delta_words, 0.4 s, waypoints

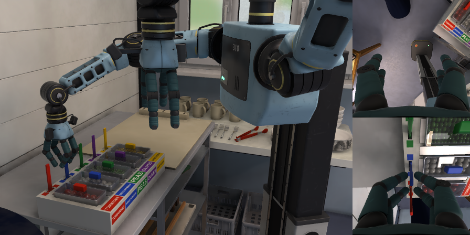R -358 476 980, 2 100 -2, 95 -3 -32, 11, tips 19 -14 130, 19 13 131, -19 13 130, -19 -12 130. L -31 191 616, 0 100 0, -20 0 98, 112, tips 19 66 131, 19 -66 131, -19 -66 131, -19 66 131. Base. Camera 619, 0 32 95, 100 -1 0

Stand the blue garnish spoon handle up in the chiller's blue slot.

R right 1 up 32 open 3t500499500i500502500m500502501r500498501 L right 0 tipaway 0 B500500500
